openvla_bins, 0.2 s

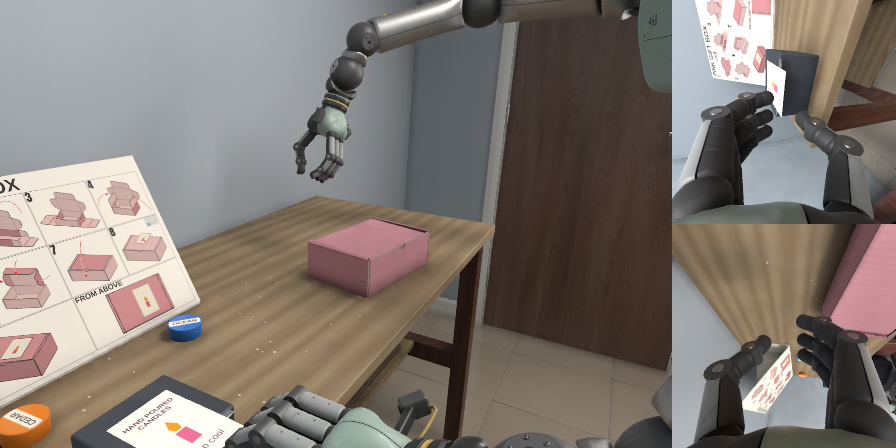R -57 -122 1101, -35 94 4, 84 33 -44, 30, tips 0 -24 145, 23 23 147, 0 23 146, -23 23 146. L -64 209 426, -82 16 54, 28 95 14, 25, tips 0 23 144, 23 -20 146, 0 -20 146, -23 -20 146. Base. Camera 423, 2 -95 -30

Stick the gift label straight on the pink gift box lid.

128 128 128 128 128 128 60 128 128 128 128 128 128 128 128 128 128 128 128 111 130 142 128 127 128 52 128 128 128 128 128 128 128 128 128 128 128 128 128 128 128
